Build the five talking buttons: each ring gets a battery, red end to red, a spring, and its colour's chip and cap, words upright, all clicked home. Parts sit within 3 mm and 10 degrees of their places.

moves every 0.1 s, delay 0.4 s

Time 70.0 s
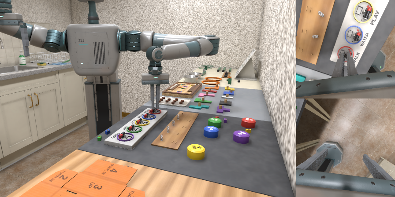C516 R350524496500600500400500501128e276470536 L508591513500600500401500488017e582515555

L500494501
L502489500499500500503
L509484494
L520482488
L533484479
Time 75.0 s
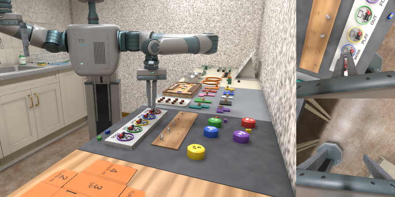C516 R350524496500600500400500501128e276470536 L502583495501600500401500488010e575513538

hold
L500500501
L500503501
L500507501
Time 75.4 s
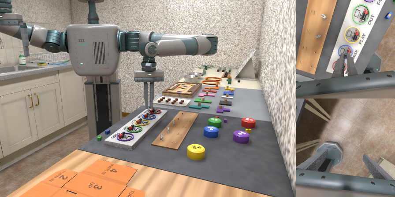C516 R350524496500600500400500501128e276470536 L500584495500600500401500488010e574513538

L500509500
L500509500
L500508501
L500508501
L500507501
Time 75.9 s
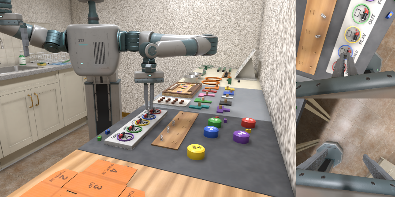C516 R350524496500600500400500501128e276470536 L501586495500600500401500488010e574514538

L500506501
L500504501
L500503501
hold
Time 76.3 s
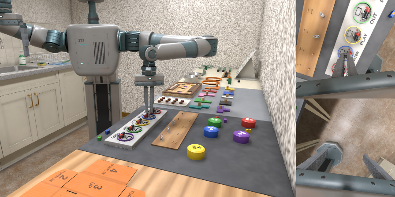C516 R350524496500600500400500501128e276470536 L501589495500600500401500488010e574515538

hold
hold
L500499501500500500510
L500499501500500500509
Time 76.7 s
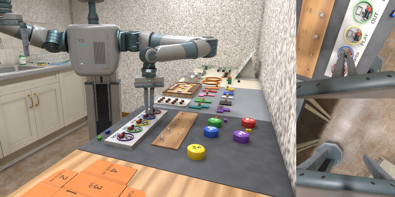C516 R350524496500600500400500501128e276470536 L501591495500600500401500488010e574516538

hold
hold
L500498501
L500494501
L501489500500500500504e500492499
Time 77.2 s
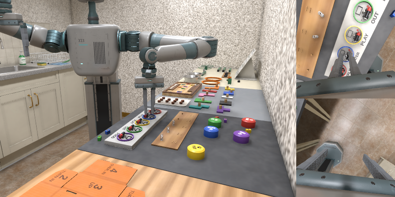C516 R350524496500600500400500501128e276470536 L501591495500600500401500488019e574516538

L509484495
L520482488
L533484479
L542489473
L545494471
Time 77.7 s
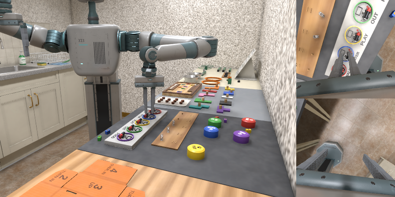C516 R350524496500600500400500501128e276470536 L501589495500600500401500488019e574515538

L544498472
L538502476
L531506481
L521508487
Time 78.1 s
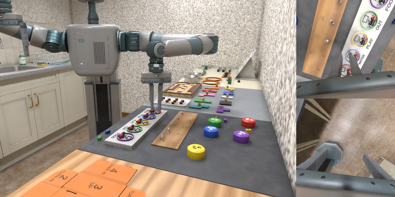C516 R350524497500600500400500501128e276470536 L512584488500600500401500488023e577512544

L512508492
L505505496
hold
L500500501
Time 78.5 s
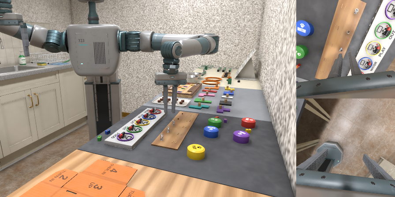C516 R350524496500600500400500501128e276470536 L525585479499600500401499488023e578513546

hold
hold
L500504501
L500509502
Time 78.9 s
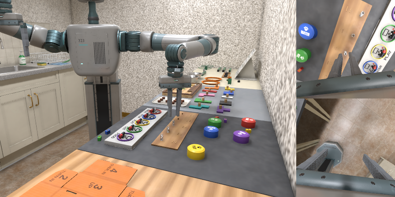C516 R350524496500600500400500501128e276470536 L528587478500600500401500488023e578513546

L500514502
L499514501
L499511501
L500507501
L500504501
